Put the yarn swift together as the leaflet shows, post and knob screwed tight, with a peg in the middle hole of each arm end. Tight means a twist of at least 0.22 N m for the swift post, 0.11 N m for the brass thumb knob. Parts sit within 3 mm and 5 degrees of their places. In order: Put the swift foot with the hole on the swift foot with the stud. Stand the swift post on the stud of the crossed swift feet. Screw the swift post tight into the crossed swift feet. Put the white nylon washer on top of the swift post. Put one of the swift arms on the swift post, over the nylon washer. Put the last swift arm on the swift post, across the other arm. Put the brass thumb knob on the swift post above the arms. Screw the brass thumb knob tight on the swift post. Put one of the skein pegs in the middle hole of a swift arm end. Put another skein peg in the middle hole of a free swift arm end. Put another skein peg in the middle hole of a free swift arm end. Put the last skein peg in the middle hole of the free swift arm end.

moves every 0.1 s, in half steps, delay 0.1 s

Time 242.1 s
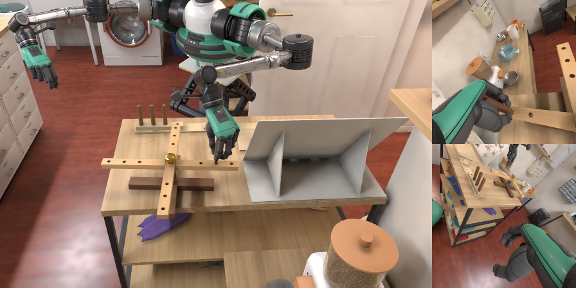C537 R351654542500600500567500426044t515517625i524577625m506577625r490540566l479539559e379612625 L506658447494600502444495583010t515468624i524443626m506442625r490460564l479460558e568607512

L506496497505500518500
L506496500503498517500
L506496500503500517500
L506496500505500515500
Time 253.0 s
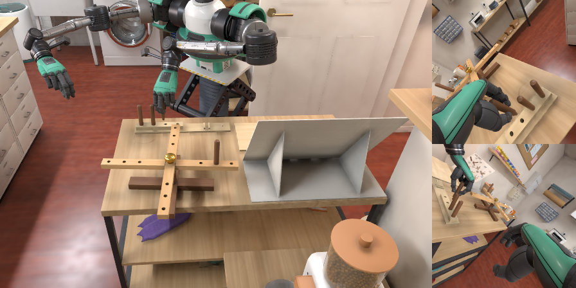C537 R375652519522594474562466430044t515517625i524577625m506577625r490540566l479539559e381620622 L457665518500600500523500597009t515466624i524442625m507442625r491459560l479460554e539601506

L476478404497498503500i500502500r500500502e509494503
L476476404t501496499
L477476406496498501500t501494498i499503499m499502499
L476474404496498501500t501494499r500500499l500500499
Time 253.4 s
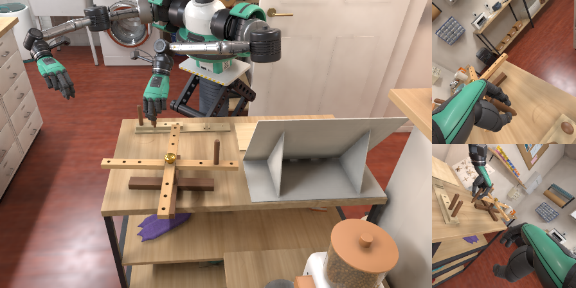C537 R375652519522594474562466430044t515517625i524577625m506577625r490540566l479539559e380620622 L451659496499600499522501598010t515466624i524442626m507442625r490459562l479460556e541600506

L474476406497498503500t501495499
L474478406497498503500t501494499i499504499e480494500
L474476406494498503500r500499498l500500499
L476474404494498503500
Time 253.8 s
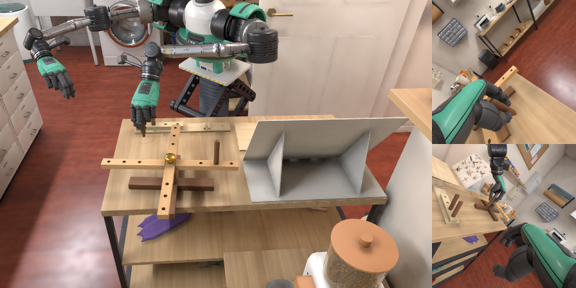C537 R375652519522594474562466430044t515517625i524577625m506577625r490540566l479539559e380620622 L446655477498600498520502598009t515466624i524442625m506442625r490459561l478460555e538600506

L477478406496498501500t501496499i499503499
L476478407496498501500t501497499r500500501
L476482413496498501500t501498499m501501500l501500501e449502504
L480496434i500502499m501500500r500501502l501500502e462506505
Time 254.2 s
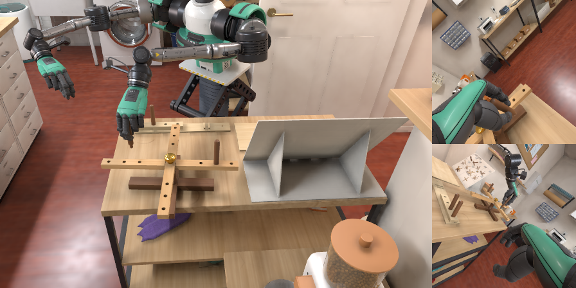C537 R375652519522594474562466430044t515517625i524577625m506577625r490540566l479539559e380620622 L441650457497600496519504598009t515466625i524442626m506442625r490458559l478460554e530600506

L489518468497500503500t500498499r500501502e480510500
L497526492t500496499i500503499m500501500
Lt500493498i499504499m499503499r499500500
Lt501491498i499505499m499504499r499499498l500500498
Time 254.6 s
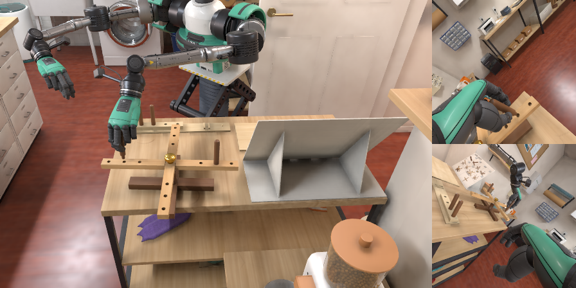C537 R375653519522594474562466430044t515517625i524577625m506577625r490540566l479539559e380620622 L438652447497600495518505598010t515467624i524442625m507441625r490459562l479460556e524602507

Lr500500497
Lm500503499r500499497
L500504500t501495499i499504499m500502499l500499498
L500508500t501496499i499503499m500501499l500499499
